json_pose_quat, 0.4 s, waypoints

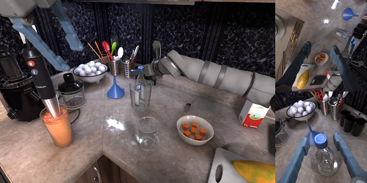R 773 -181 220, 84 27 -46, 31 -95 1, 63. L 476 63 421, 36 -22 -91, 79 -44 42, 52. Camera 107 -19 538, 82 -18 -54, -22 -98 0
{"right": {"position": [0.773, -0.181, 0.220], "rotation": [0.079, -0.844, -0.137, -0.512], "gripper": 0.063}, "left": {"position": [0.476, 0.063, 0.421], "rotation": [0.189, 0.843, 0.492, 0.104], "gripper": 0.052}}

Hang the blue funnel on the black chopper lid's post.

{"right": {"position": [0.717, -0.183, 0.253], "rotation": [0.072, -0.844, -0.126, -0.516]}, "left": {"position": [0.475, 0.063, 0.422]}}
